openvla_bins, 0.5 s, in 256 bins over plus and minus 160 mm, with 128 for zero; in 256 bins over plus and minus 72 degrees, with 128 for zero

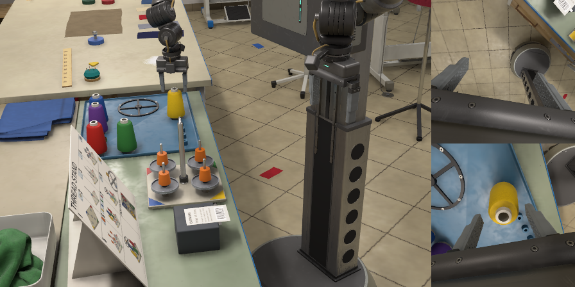R -155 -206 2235, 3 88 47, 99 3 -12, 72. L 263 -81 1355, 3 88 47, -53 -38 76, 110. Base. Camera 984, -3 -88 -47

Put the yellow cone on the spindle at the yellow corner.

129 148 138 128 128 128 166 128 128 128 128 128 128 255 128 128 128
